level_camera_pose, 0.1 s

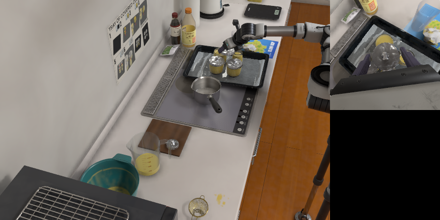R 263 1068 1618, -31 76 57, 88 0 48, 82. Base. Camera 1196, -4 67 74, 100 6 0
R566767654469576557588500548082 B500500500

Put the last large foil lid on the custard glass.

R566767654469576557588500548081
